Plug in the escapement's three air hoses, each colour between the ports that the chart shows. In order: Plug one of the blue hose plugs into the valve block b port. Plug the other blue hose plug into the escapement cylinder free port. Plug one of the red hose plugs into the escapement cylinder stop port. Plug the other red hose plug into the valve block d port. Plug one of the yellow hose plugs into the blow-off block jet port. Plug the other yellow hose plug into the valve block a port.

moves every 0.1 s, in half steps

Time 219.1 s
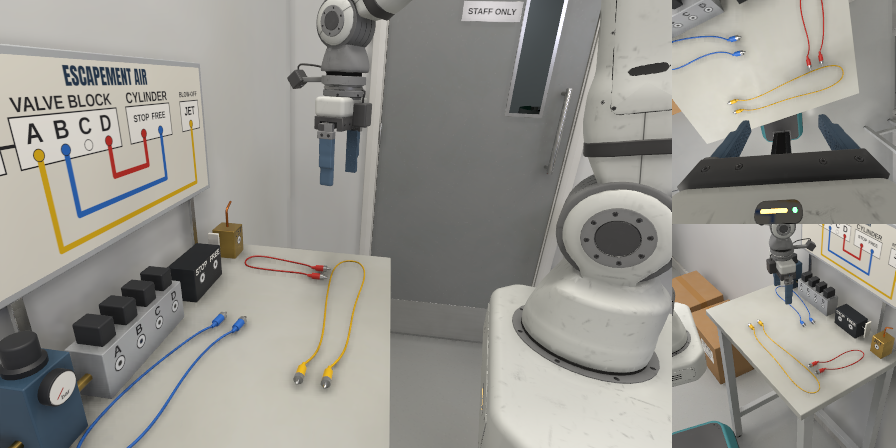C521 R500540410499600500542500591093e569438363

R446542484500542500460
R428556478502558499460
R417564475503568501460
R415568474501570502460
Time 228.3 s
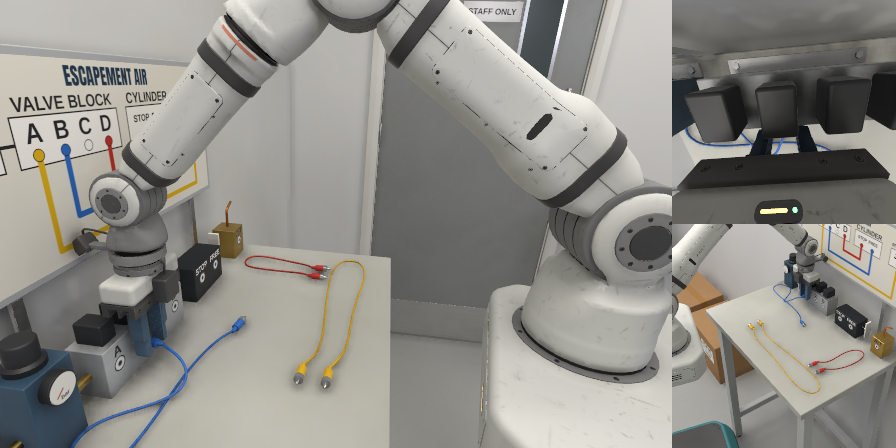C521 R432596368498600500514501599029e502476362

R506480499
R513460499500504500500
R524446507501524502500
R533452518502546499500
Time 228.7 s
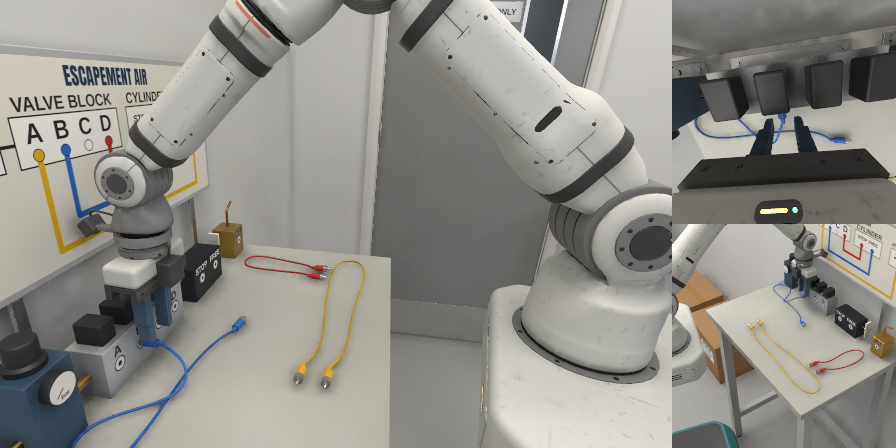C521 R436588369498600500524500597029e506471362

R535466526502562499500
R534482529500570500500
R534490529500572500500
R533494530500572500500
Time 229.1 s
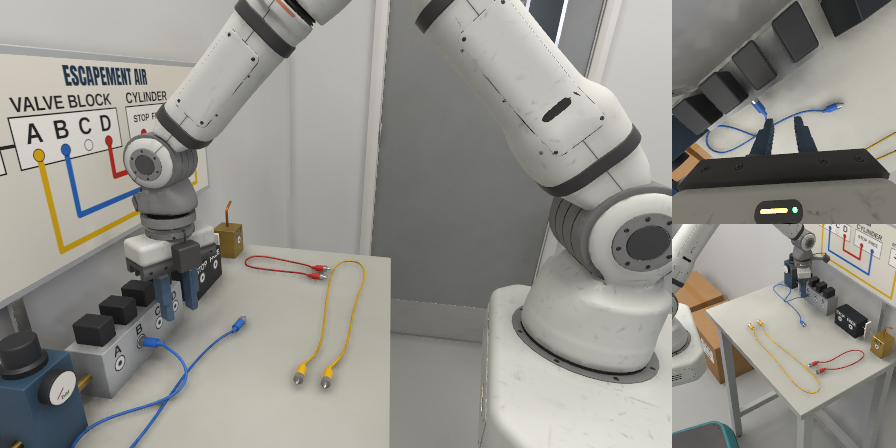C521 R443584375498600501566500575029e512465364

R532494528500572500500
R532496528500572500500
R532494528500572500500
R533496530502572499500
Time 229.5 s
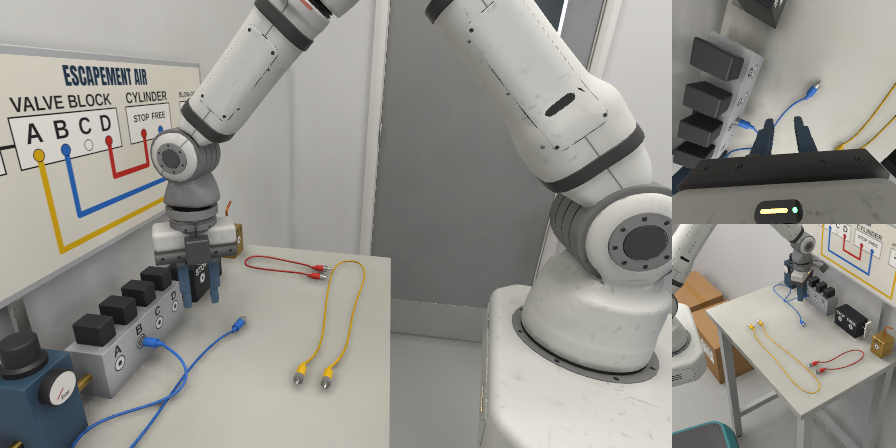C521 R449584381499600501594501534029e516462367

R531496531502572499500
R530496529500570500500
R528496526501566502500
R527496524500558500500
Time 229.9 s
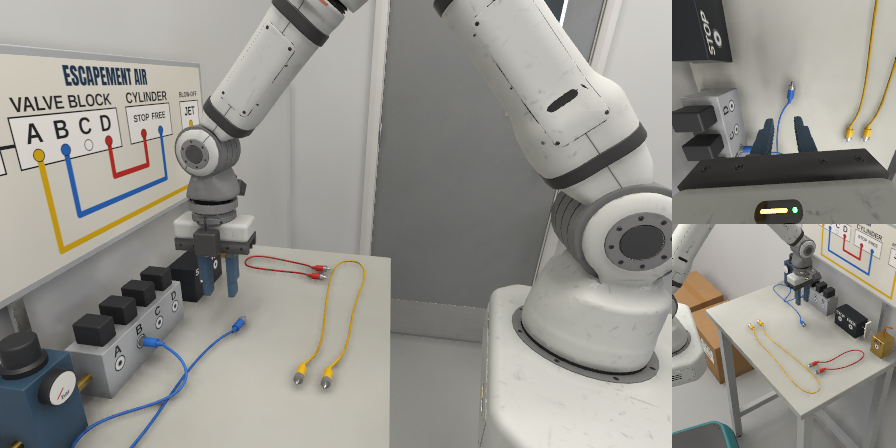C521 R455583386499600502599501487029e519460369

R520496516500544500500
R513498511500528500500
R507500505502514499500
R501500502
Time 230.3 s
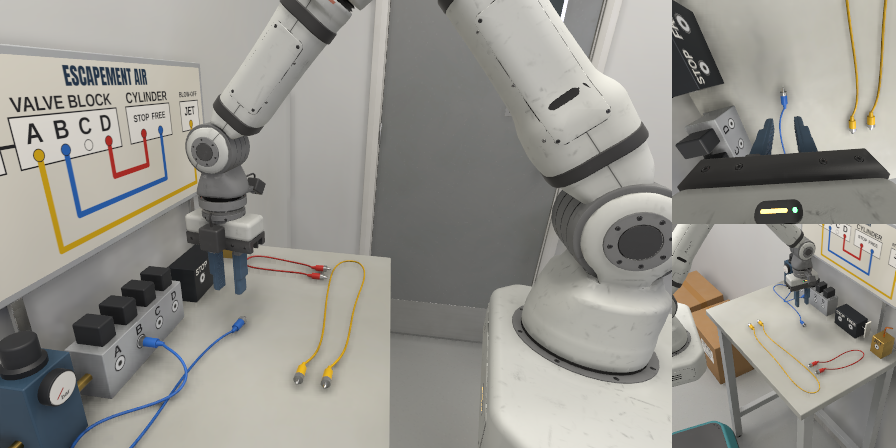C521 R457583388500600502595501469029e521459370

R500500500500500500500
hold
hold
hold
R501514502
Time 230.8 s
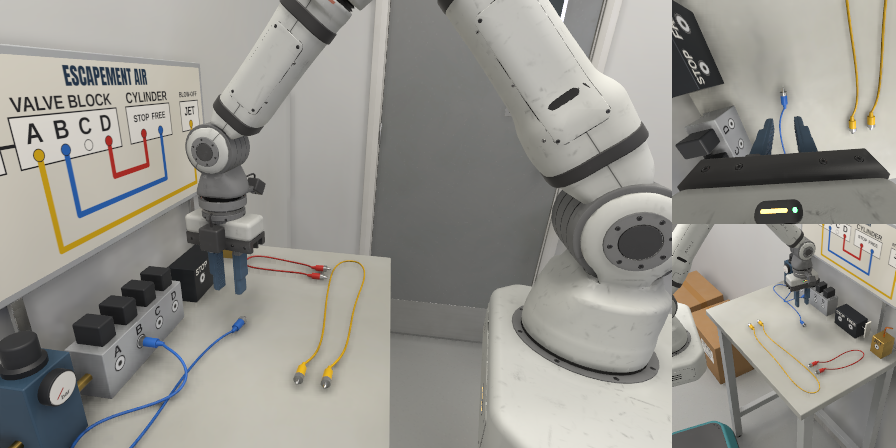C521 R457583388500600502595501469029e521459370

R503530505
R505554509
R507570512
R506578510
